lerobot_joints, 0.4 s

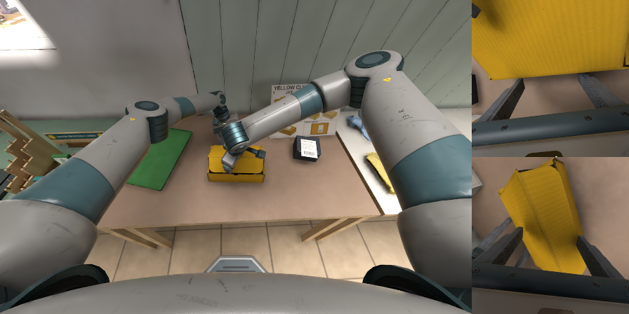R joints 93 13 -116 116 58 -73 53, 554 0 967, 38 0 -93, -80 51 -33, 111. L joints 76 5 -103 40 117 -72 24, 706 3 879, -23 -33 -91, 1 94 -34, 110. Torso joints 829. Base. Head 0 53. Camera 132 0 1545, 60 0 -80, 0 -100 0
{"right_j1.pos": 92.5, "right_j2.pos": 12.7, "right_j3.pos": -115.8, "right_j4.pos": 115.6, "right_j5.pos": 58.0, "right_j6.pos": -73.3, "right_j7.pos": 52.6, "right_grip.pos": 86, "left_j1.pos": 76.0, "left_j2.pos": 5.2, "left_j3.pos": -103.2, "left_j4.pos": 39.6, "left_j5.pos": 117.1, "left_j6.pos": -71.5, "left_j7.pos": 24.2, "left_grip.pos": 86, "t1.pos": 828.7, "forward.pos": 0.0, "left.pos": 0.0, "turn_left.pos": 0.0, "pan.pos": 0.1, "tilt.pos": 52.8}

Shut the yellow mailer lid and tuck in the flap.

{"right_j1.pos": 89.9, "right_j2.pos": 13.1, "right_j3.pos": -115.4, "right_j4.pos": 106.6, "right_j5.pos": 66.0, "right_j6.pos": -68.1, "right_j7.pos": 42.3, "right_grip.pos": 86, "left_j1.pos": 75.8, "left_j2.pos": 5.0, "left_j3.pos": -103.3, "left_j4.pos": 39.3, "left_j5.pos": 117.4, "left_j6.pos": -71.8, "left_j7.pos": 24.2, "left_grip.pos": 86, "t1.pos": 828.6, "forward.pos": -0.2, "left.pos": 0.0, "turn_left.pos": 0.0, "pan.pos": 0.2, "tilt.pos": 52.8}
